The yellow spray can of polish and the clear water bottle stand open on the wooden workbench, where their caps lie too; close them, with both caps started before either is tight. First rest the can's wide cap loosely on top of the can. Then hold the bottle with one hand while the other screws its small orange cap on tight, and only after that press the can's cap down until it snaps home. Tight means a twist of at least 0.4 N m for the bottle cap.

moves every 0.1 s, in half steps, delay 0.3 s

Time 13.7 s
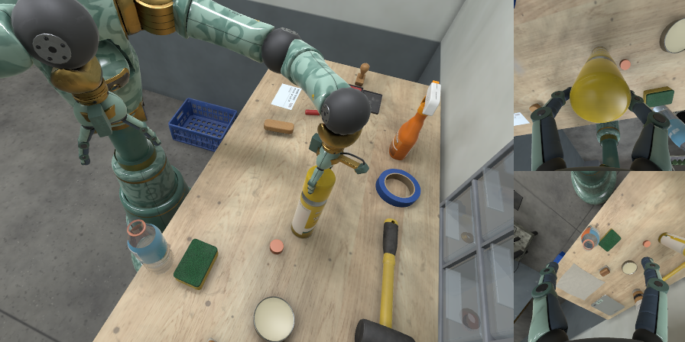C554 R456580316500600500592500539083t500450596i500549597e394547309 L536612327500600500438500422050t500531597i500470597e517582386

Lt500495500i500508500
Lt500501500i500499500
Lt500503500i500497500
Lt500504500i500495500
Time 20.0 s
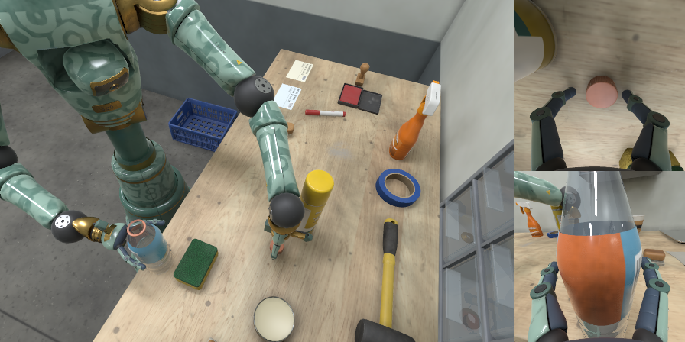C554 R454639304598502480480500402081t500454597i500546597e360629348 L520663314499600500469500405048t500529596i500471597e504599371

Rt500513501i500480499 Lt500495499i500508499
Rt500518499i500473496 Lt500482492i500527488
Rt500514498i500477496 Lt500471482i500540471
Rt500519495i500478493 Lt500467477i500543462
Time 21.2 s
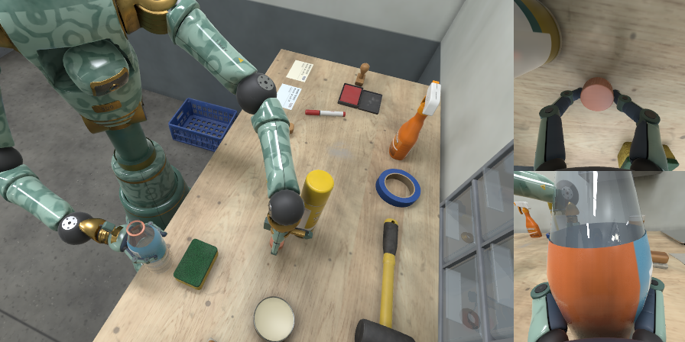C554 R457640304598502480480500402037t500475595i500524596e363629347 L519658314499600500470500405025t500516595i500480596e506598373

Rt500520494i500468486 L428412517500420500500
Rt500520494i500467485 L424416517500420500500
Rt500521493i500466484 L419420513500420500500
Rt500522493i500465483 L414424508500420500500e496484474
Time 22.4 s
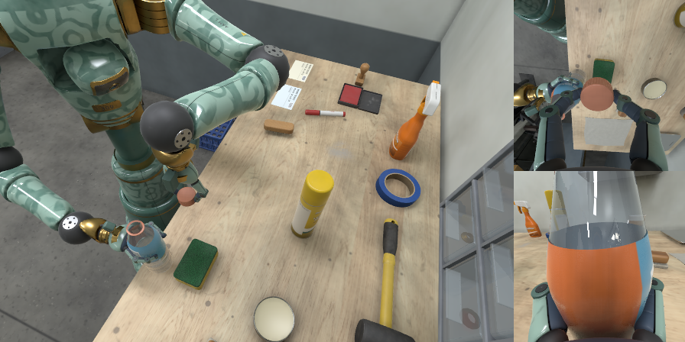C554 R457640304598502480480499402033t500478594i500522596e363629347 L472610315500600500597500474025t500516595i500480596e508579366

L452494478500462502500
L468502486500476500500
L483504494
L490502498500496500500
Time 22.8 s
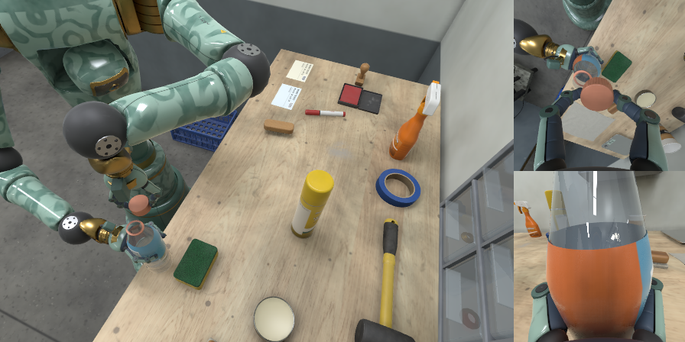C554 R457640304598502480480499402032t500479594i500522596e363630347 L456605307500600500598500519025t500516595i500480596e498572353

hold
hold
hold
L502518500
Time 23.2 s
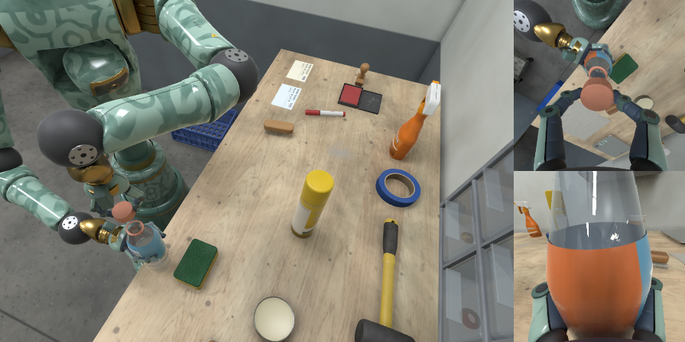C554 R457640304598502480480499402031t500479594i500521596e363630347 L451606305500600500595500530025t500516595i500480596e494572350

L504536501
L502534500t500469479i500543460
L500520502
L498508501
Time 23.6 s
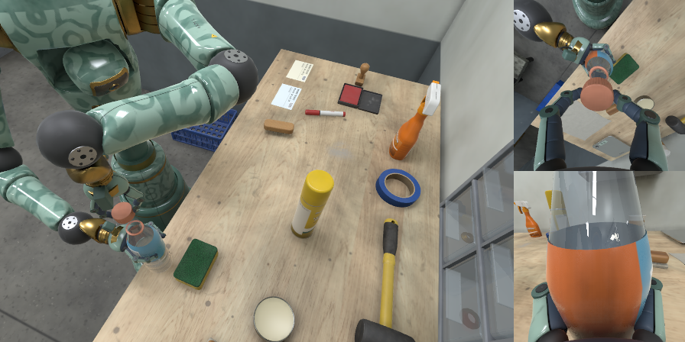C554 R457640304598502480480499402031t500479594i500521596e363630347 L451607305500600500595500530025t500516595i500480596e494573350

L500504502
hold
hold
hold
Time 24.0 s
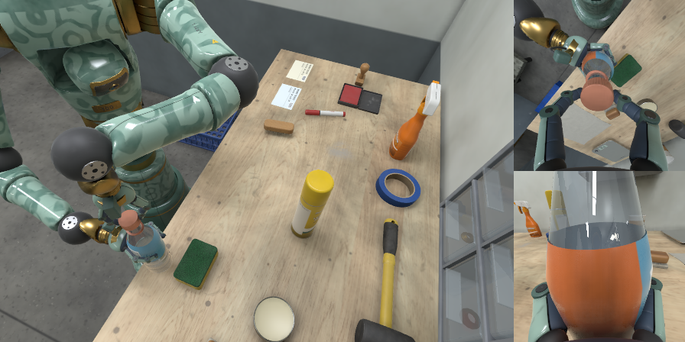C554 R457640304598502480480499402031t500479594i500521596e363630347 L452613305500600500595500530025t500516595i500480596e494576351

L497502503
Ri500460473 L495504503
L497508503
L497510503
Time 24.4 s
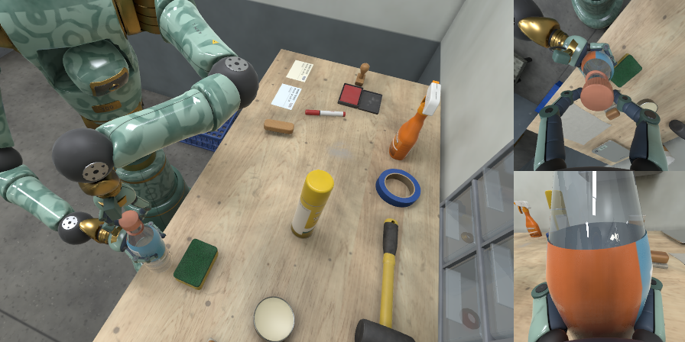C554 R457640304598502480480499402031t500479594i500521596e363630347 L452613305500600500595500530025t500516595i500480596e494576351

L500510502
L500510502
L500508502
L498506501500508500500
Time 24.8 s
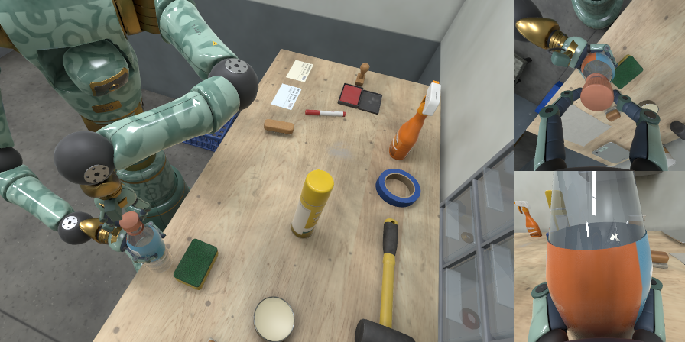C554 R457640304598502480480499402031t500479594i500521595e363630347 L452615305500600500595500530025t500516595i500480596e494577351

L498504501500546500500
L500502502500586500500
L500502500500606500500
L500502500500610500500
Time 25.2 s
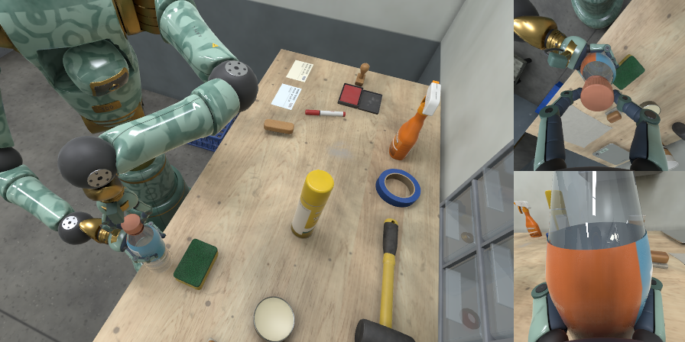C554 R457640304598502480480499402031t500479594i500521595e363630347 L452617305500600500596500528025t500516595i500481596e494578351

L498502500498612500500
L498502500498612500500
L498502501500612498500
L498502501500612498500
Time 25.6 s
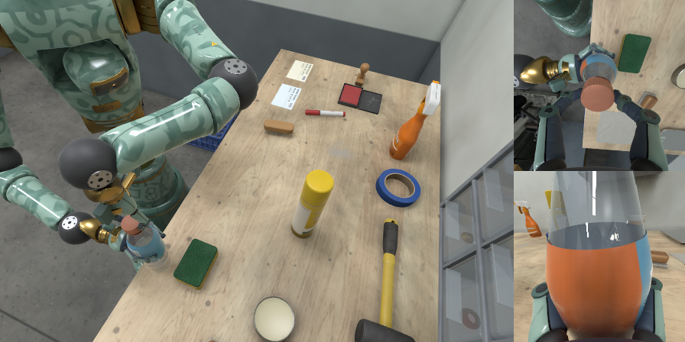C554 R457640304598502480480499402031t500479594i500521595e363630347 L452617305499600500592501460025t500516595i500481596e494577351

L496502501500612500500
L496502501500610500500
L496502501498610500500
L496502501498612500500
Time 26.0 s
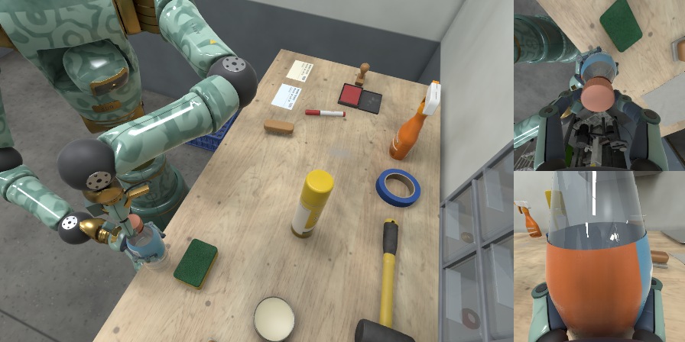C554 R457640304598502480480499402031t500479594i500521595e363630347 L451617304500600500534500406025t500517595i500481596e494576351

L497502503500612500500
L497502503500612500500
L497502503500612500500
L497502505500612500500
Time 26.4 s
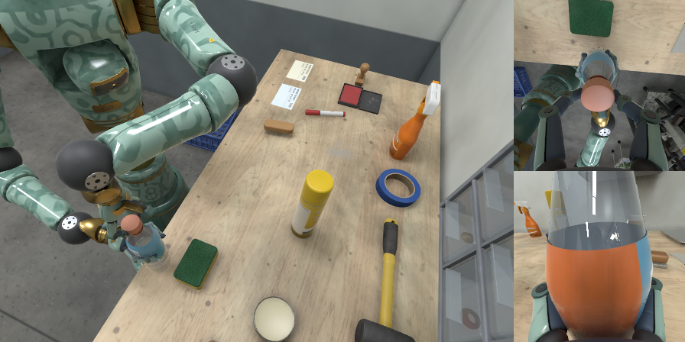C554 R457640304598502480480499402031t500479594i500521595e363630347 L451617304500600500456500410025t500516595i500481596e494575350

L497502505500612500500
L497502505500612500500
L497502505500612500500
L499502506500612500500
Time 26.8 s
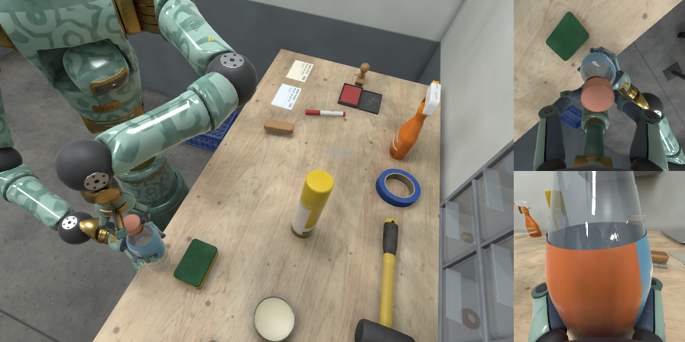C554 R457640304598502480480499402030t500479594i500521595e363630347 L451617304500600500405500470025t500516595i500481596e494574350

L501502506500612500500
L501502504500604500500
L499502504500566500500
L499502504500526500500
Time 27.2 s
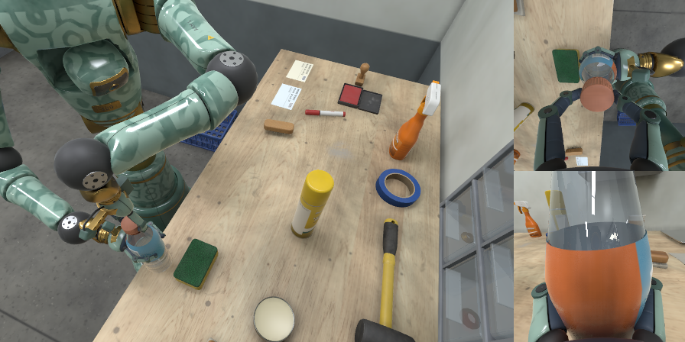C554 R457640304598502480480499402030t500479594i500521595e362630347 L450617305500600500413500548025t500516595i500480596e494573350

Lt500469481i500543462
hold
L499502504500506502500
L499502504500530500500
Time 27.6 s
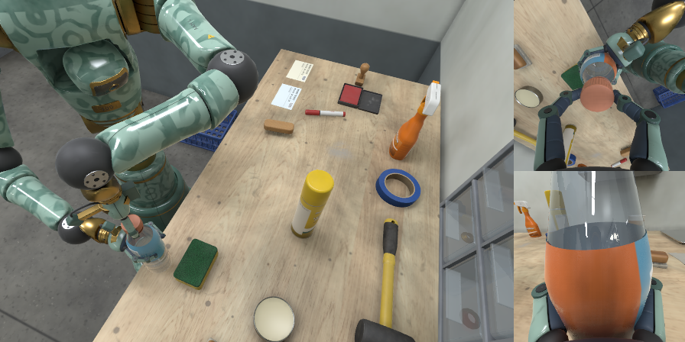C554 R457640304598502480480499402030t500479594i500521595e362630347 L451618305500600500446500584025t500516595i500480596e494573350

L499502504500550500500
L499502504500538500500
hold
L499502504500506500500
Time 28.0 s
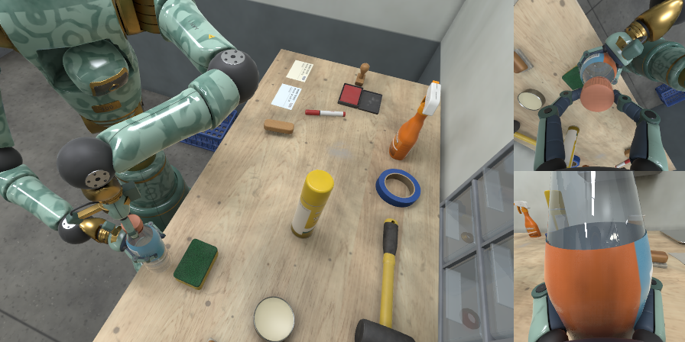C554 R457640304598502480480499402030t500479594i500521595e363630347 L451618305500600499453500588025t500516595i500480596e494573351

hold
Rt500520494i500467483 L499502504502502500500t500475487i500538474
Rt500507499i500487497 L499502504502494500500t500491497i500516495
Rt500499500i500500501 L499502504500488500500t500501500i500499500
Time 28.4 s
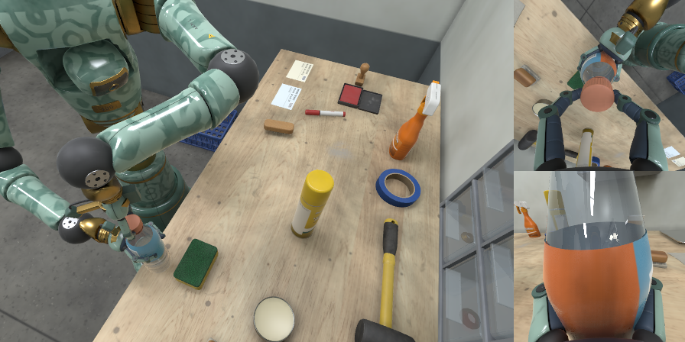C554 R457640304598502479479500402030t500480594i500520595e363630347 L451618305500600499467501594025t500516595i500480596e495573351

Rt500498500i500502501 L499502504500492500500t500503500i500497500
Rt500497500i500503500 Lt500505500i500496500
Rt500485501i500515500 L500500502500500500500t500511501i500493501
Rt500473500i500529499 Li500493501
